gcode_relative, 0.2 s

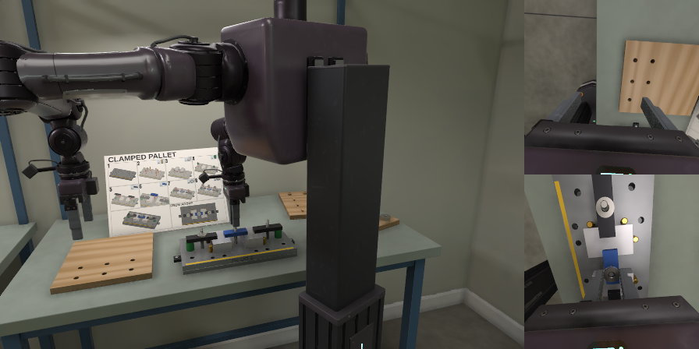R 305 3 105, 0 0 -100, 92 -38 0, 26. L 346 411 194, 0 0 -100, 91 -40 0, 102. Base. Camera -537 547 525, 76 -59 -27, -62 -79 -2

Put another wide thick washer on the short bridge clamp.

T1 G91 G1 X-0.3 Y-0.2 Z-11.5 A0.0 B0.0 C0.0 S0.0
